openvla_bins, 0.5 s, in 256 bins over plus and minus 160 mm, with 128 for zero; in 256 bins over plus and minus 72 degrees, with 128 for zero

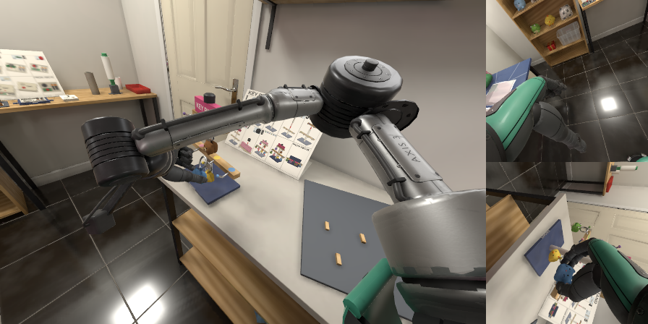R -114 34 403, 56 34 75, -68 -33 66, 30, tips 14 23 124, 24 69 125, 6 68 125, -10 42 57, -22 41 52. L -484 148 -139, -3 71 70, 90 32 -29, 96, tips 15 12 123, 21 -106 124, 4 -106 125, -13 -107 122, -28 -104 102. Base. Head -31 23. Camera 1219, 12 -82 -56

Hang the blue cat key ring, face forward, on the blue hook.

141 154 157 151 130 128 39 128 128 128 128 128 128 128 128 128 128 128 128 128 128 128 128 128 128 128 128 128 255 128 128 128 128 128 128 128 128 128 128 128 128 128 128 128 128 128 128 128 128
